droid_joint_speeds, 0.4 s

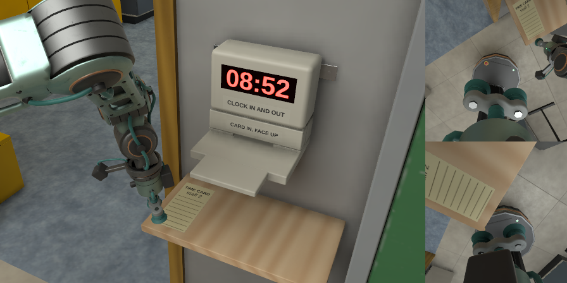R joints 108 5 47 100 47 -3 3, 519 -65 71, 15 0 -99, -1 -100 0, 40. L joints 152 16 51 112 50 -48 2, 444 115 381, 0 0 -100, 0 -100 0, 40. Torso joints 733. Camera 404 -728 663, 28 80 -54, 94 -33 1

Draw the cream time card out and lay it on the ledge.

[0.09, 0.10, 0.00, 0.23, 0.01, 0.07, 0.07, 0.00, 0.00, 0.00, 0.00, 0.00, 0.00, 0.00, 0.00, 0.00, 0.000]
